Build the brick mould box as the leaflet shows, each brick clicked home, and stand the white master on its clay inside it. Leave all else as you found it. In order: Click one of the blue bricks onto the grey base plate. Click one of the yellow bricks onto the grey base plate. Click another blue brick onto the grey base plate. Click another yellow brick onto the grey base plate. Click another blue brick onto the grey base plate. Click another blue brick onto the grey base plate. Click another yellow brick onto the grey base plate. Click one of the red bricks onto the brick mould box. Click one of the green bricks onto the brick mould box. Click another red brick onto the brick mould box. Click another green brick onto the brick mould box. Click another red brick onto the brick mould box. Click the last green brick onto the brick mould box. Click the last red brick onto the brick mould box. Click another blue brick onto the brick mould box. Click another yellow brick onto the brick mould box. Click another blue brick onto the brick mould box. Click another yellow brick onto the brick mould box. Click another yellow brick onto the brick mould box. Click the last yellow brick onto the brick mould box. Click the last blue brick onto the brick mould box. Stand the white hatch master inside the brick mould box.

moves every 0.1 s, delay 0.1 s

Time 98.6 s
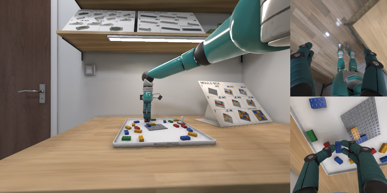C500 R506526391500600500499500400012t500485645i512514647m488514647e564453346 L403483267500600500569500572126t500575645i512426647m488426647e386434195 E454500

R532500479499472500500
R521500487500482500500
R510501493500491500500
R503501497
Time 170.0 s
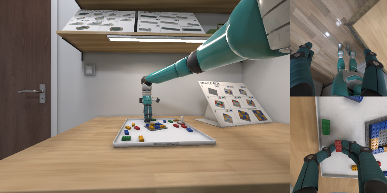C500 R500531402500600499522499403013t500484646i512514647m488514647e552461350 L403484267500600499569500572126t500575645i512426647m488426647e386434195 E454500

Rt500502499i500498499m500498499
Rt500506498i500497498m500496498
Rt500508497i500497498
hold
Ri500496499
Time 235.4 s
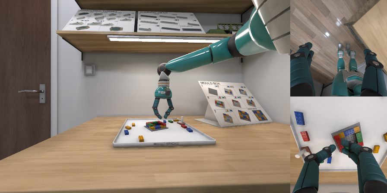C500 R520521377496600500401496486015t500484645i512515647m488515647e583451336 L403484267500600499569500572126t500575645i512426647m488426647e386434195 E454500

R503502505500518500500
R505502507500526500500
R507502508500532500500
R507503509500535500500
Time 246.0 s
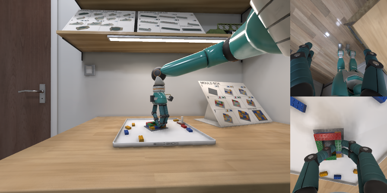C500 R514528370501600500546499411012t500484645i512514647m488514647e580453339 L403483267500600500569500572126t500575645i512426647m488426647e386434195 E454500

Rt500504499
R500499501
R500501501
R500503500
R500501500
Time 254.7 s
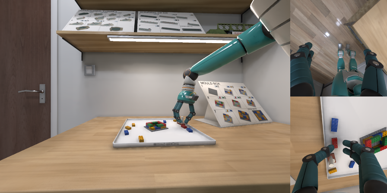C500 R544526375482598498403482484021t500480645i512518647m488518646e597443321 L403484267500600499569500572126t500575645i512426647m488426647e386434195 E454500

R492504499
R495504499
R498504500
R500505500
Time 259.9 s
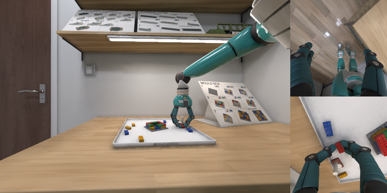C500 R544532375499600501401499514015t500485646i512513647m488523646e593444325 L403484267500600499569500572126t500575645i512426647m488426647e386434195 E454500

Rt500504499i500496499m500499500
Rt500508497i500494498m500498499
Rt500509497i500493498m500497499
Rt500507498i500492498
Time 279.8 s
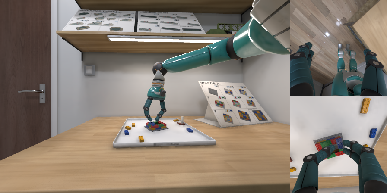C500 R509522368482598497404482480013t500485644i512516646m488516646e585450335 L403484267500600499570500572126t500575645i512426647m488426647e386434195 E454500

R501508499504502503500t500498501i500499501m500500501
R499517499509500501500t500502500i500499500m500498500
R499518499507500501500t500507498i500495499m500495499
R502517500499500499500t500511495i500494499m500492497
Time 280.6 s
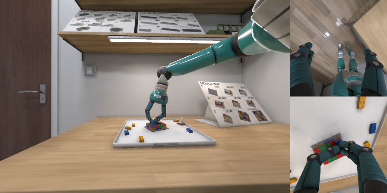C499 R508525369478597491404477486003t500491643i512510643m488512644e583452337 L403484267500600500569500572126t500575645i512426647m488426647e386434196 E454500

R499482500505499494500t500496502i500507505m500504504
R487482501510499486500i500502501m500501501
R485491502508499485500i500499499m500498500e474510518
R491497502504500492500m500498499
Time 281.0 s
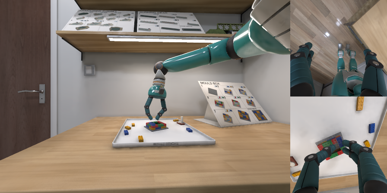C500 R506519369492600497402491484016t500484646i512517648m488517648e577454340 L403484267500600500569500572126t500575645i512426647m488426647e386434195 E454500

R498498501i500498499m500498499
hold
hold
R495502503t500496500i500504500m500504500
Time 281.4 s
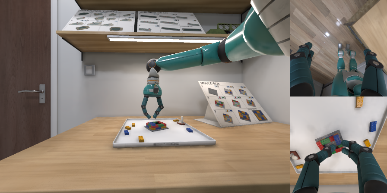C500 R505519369496600499401496484013t500484646i512515647m488515647e577454341 L403484267500600500569500572126t500575645i512426647m488426647e386434195 E454500

R489505507
R475510515500498499500
R462514523
R456516527501498498500
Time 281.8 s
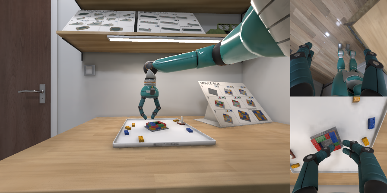C500 R497522374497600499402497482021t500481646i512518647m488518647e565460347 L403484267500600500569500572126t500575645i512426647m488426647e386434195 E454500

R458515526501498498500
R469511518501498499500
R484506510
R494502504
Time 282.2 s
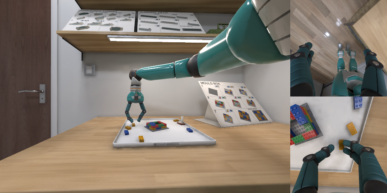C500 R482527383499600499402499480021t500480646i512519647m488519647e550467351 L403484267500600499569500572126t500575645i512426647m488426647e387434195 E454500

hold
hold
hold
R500504500500501500500
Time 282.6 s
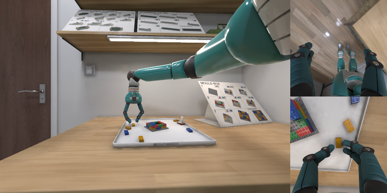C500 R481528384499600500402499480021t500480646i512519647m488519647e549467351 L403484267500600499570500572126t500575645i512426647m488426647e386434195 E454500

R500508500
R500509501500501500500
R500508501
R500507500
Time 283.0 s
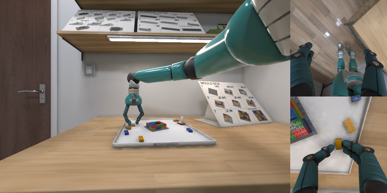C500 R481531384499600500402499481021t500480646i512519647m488519647e549468351 L403484267500600499569500572126t500575645i512426647m488426647e386434195 E454500

R500506499
hold
hold
R500502500t500505500i500495500m500495500
R500501500i500494500m500494500
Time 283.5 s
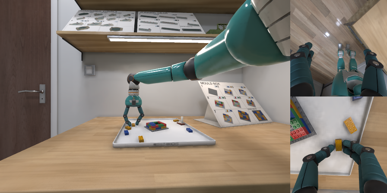C500 R481532384499600500402499481021t500481646i512519647m488519647e549469351 L403484267500600500569500572126t500575645i512426647m488426647e386434195 E454500

Rt500505500
Rt500505500i500494500m500494500
R499501500t500503499i500498499m500498499
Rt500506497i500496498m500496498
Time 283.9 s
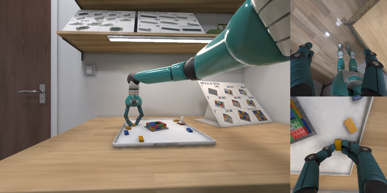C500 R481531384499600500402499481013t500484646i512514648m488514648e549469351 L403484267500600500569500572126t500575645i512426647m488426647e386434195 E454500

Rt500508496i500495497m500495497
hold
Rt500507498i500494498m500494498
hold
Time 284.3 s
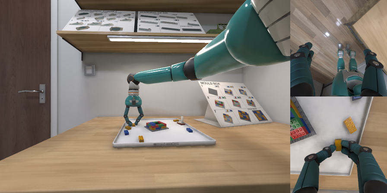C500 R481532384499600500402499481012t500485645i512514647m488514647e549469351 L403484267500600499569500572126t500575645i512426647m488426647e386434195 E454500

hold
R500498499
R500494499
R502486500500499500500
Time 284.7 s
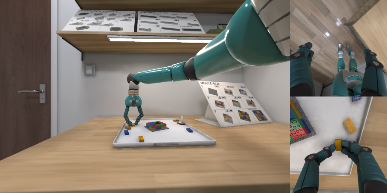C500 R481531384499600500402499481012t500485646i512513647m488513647e549468351 L403484267500600499569500572126t500575645i512426647m488426647e386434195 E454500

R506480498500497500500
R518481493500493500500e520485496
R530486488500488500500
R538492485500484500500
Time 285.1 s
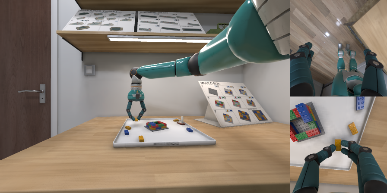C500 R489523381499600500404499471012t500485646i512513647m488513647e557463349 L403484267500600499569500572126t500575645i512426647m488426647e386434195 E454500

R539497484499483500500
R528500489499488500500
R515500494499494500500
R506501498
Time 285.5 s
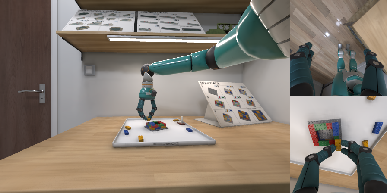C500 R501522376499600499411499454012t500485646i512513647m488513647e569459345 L403483267500600500569500572126t500575645i512426647m488426647e386434195 E454500

R502500499500499500500
R500500500
hold
hold
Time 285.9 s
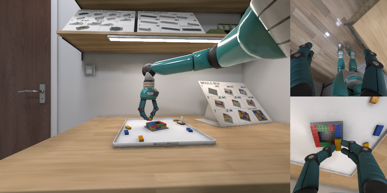C500 R501522376499600499412499453012t500485646i512513647m488513647e570458345 L403484267500600499569500572126t500575645i512426647m488426647e386434195 E454500

hold
R500501499
R499502499
R499504500
R500506500
R500506500
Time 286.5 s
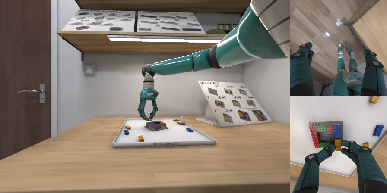C500 R501524376499600499412499453012t500485646i512513647m488513647e570459345 L403484267500600499569500572126t500575645i512426647m488426647e386434195 E454500

R500505500
hold
hold
hold
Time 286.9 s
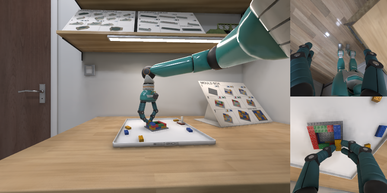C500 R501525376499600499412499453012t500485646i512513647m488513647e570459345 L403484267500600499569500572126t500575645i512426647m488426647e386434195 E454500

R501500499i500496499m500496499
Rt500506498
R501502499
R500503499i500496499m500496499
R500501500t500505498
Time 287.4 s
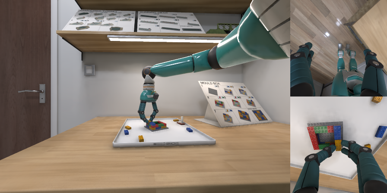C500 R501526375499600500412499453012t500485646i512514647m488514647e570459345 L403484267500600499569500572126t500575645i512426647m488426647e386434195 E454500

R500499500
R500499500m500496499
Ri500496499
R501501500
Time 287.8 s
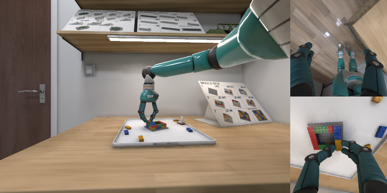C500 R501525375499600499412499453012t500485646i512514647m488514647e570459345 L403484267500600499569500572126t500575645i512426647m488426647e386434195 E454500

R501503500
R500501500
R500499500t500504499
R501499501
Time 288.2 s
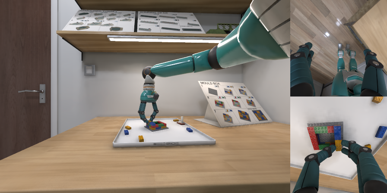C500 R502525376499600499412499453012t500485646i512514647m488514647e570459345 L403484267500600499569500572126t500575645i512426647m488426647e386434195 E454500

R502500502
hold
hold
R500500500
hold
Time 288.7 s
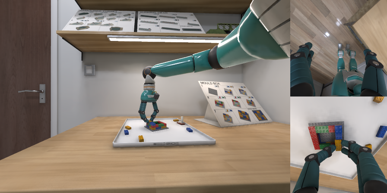C500 R502525376499600499412499453012t500485646i512514647m488514647e570459345 L403484267500600499569500572126t500575645i512426647m488426647e386434195 E454500

hold
R499500499500499500500
hold
R499502499
R500503499
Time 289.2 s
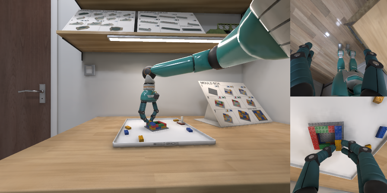C500 R502525376499600500412499452012t500485646i512514647m488514647e570459345 L403484267500600499569500572126t500575645i512426647m488426647e386434195 E454500

R500502499
R500500499
R499500499
hold
R499502500
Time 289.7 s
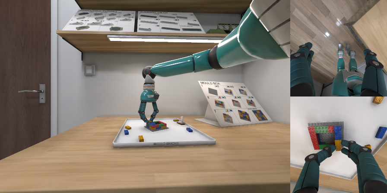C500 R502525375499600499412499452012t500485646i512514647m488514647e570459345 L403484267500600499569500572126t500575645i512426647m488426647e386434195 E454500

R500503500
R500501500
R500499500
R499499500
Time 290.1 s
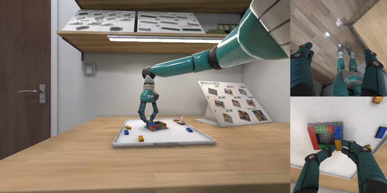C500 R501525375499600499412499452012t500485646i512514647m488514647e570459345 L403484267500600499569500572126t500575645i512426647m488426647e386434195 E454500

R498500500
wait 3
Rt500502499i500498499m500498499
Rt500499500i500499500m500499500
Rt500498500i500502500m500502500
Rt500497500i500503500m500503500
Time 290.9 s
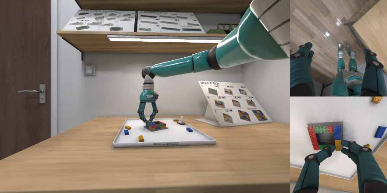C500 R501525375499600499412499452014t500484646i512514647m488514647e570459345 L403484267500600499569500572126t500575645i512426647m488426647e386434195 E454500

Rt500496500i500505500m500505500
Rt500496500
Rt500496500
Rt500496500
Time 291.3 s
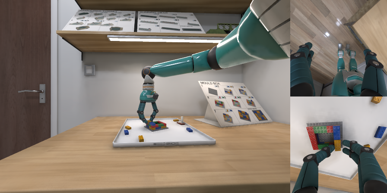C500 R501525375499600499412499452021t500481646i512519647m488518647e570459345 L403484267500600499569500572126t500575645i512426647m488426647e386434195 E454500

R500497500
R501492500500502501500
R503489500499505503500t500501500
R505492500498510506500t500502500i500500499m500500499
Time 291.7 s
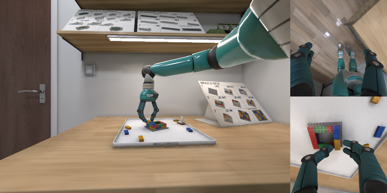C500 R501523375498600499411498454025t500477646i512519647m488519647e571458344 L403484267500600499569500572126t500575645i512426647m488426647e386434195 E454500

R505496500498510506500t500503500
hold
hold
hold
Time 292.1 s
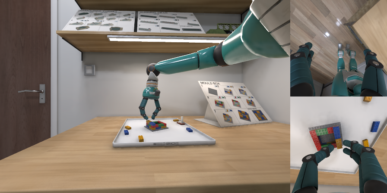C500 R503521375491600498407491464022t500480646i512519647m488519646e574457342 L403484267500600500569500572126t500575645i512426647m488426647e386434195 E454500

hold
R506501500498512507500t500504500i500496500m500496500
R512502501496521512500t500504499i500498500m500498500
R510502501498515509500t500511496i500492498m500492498
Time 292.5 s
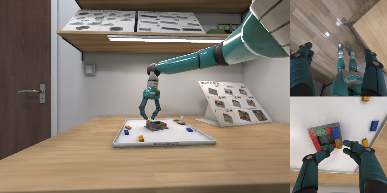C500 R504522375485599497404484475019t500482646i512518647m488518646e579454339 L403484267500600499570500572126t500575645i512426647m488426647e386434195 E454500

R503504500502505504500t500503499i500498499m500498499
R499513499507501502500t500508497i500493498m500494498
R499519498509500501500t500496502i500501501m500501501
R501517499503500500500t500501500i500499500m500499500
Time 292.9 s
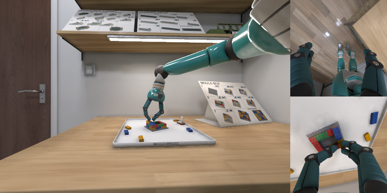C500 R505524375477597505404478482006t500489643i512512644m488512644e583452337 L403484267500600500569500572126t500575645i512426647m488426647e386434195 E454500

R503518501494500498500t500504499i500497501m500497500
R503517502486500495500t500508497i500496501m500495498
R504513502482499494500t500506498i500497502
R506499501490499495500t500502499m500497500
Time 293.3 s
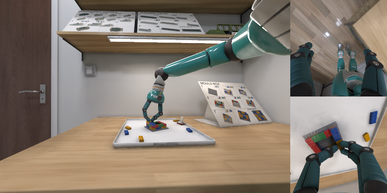C499 R504525376477597494404477485000t500493642i512510642m488511644e578456341 L403484267500600500569500572126t500575645i512426647m488426647e386434195 E454500

R505484500501500496500t500490504i500506505m500504504
R495480501508500491500t500490504i500507504m500505504
R485486501510499485500i500505502m500504502e475506514
R486495502507499488500e477504512
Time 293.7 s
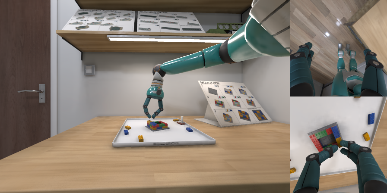C500 R504519376488599496402487484011t500486645i512514647m488514647e574456342 L403483267500600500569500572126t500575645i512426647m488426647e386434195 E454500

Re490501505
R501500500500500499500
hold
R499500500t500496500i500504500m500504500
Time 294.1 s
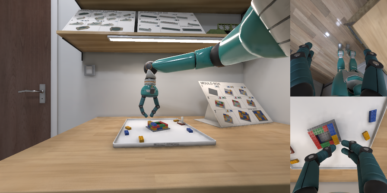C500 R502519376496600500402496483013t500485646i512515647m488514647e572457344 L403484267500600500570500572126t500575645i512426647m488426647e387434195 E454500

R497501498
R494502495500499501500
R485504486500497503500
R474507477499495504500
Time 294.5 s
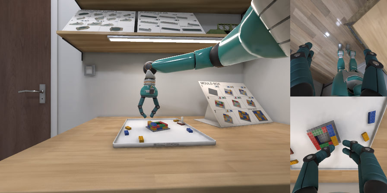C500 R500520375495600500402495482020t500481646i512518647m488518647e571458344 L403484267500600499570500572126t500575645i512426647m488426647e387434195 E454500

R465511470498493505500
R460512466498492506500
R463511467498492506500
R470509473498493505500e485507506
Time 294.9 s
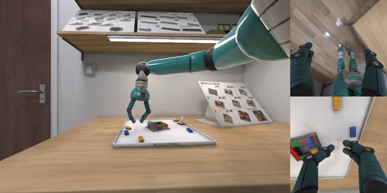C500 R484524361487599496405487472021t500481646i512519647m488518647e564462347 L403484267500600499569500572126t500575645i512426647m488426647e386434195 E454500

R481506483499496504500e490503504
R490503491e495501502
R497501496500499501500
hold
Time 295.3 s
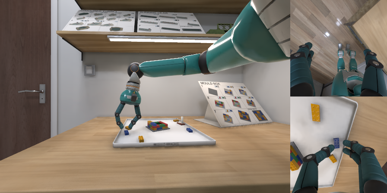C500 R477526355483598495407482467021t500481646i512519647m488518647e561463348 L403484267500600499570500572126t500575645i512426647m488426647e386434195 E454500

R500500501
hold
R499501500
R494502499
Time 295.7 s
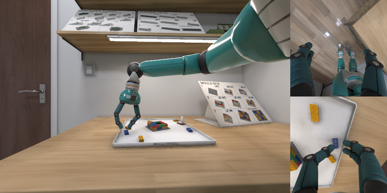C500 R476526355483598495408482466021t500481646i512519647m488518647e561463348 L403484267500600500569500572126t500575645i512426647m488426647e386434195 E454500

R489502498
R490503498
R494504498
R498505499
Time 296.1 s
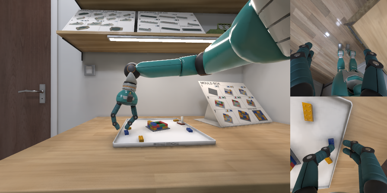C500 R473527354483598494408482466021t500481646i512519647m488518647e557465349 L403484267500600499569500572126t500575645i512426647m488426647e386434195 E454500

R499505500
hold
hold
Rt500499500
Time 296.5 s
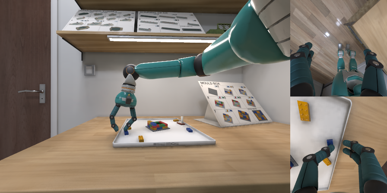C500 R472528354483598495407482467020t500481645i512519647m488518647e557465350 L403484267500600499569500572126t500575645i512426647m488426647e386434195 E454500

hold
R501501500
R505501500
R510501500
R512501500
R511500500t500498501
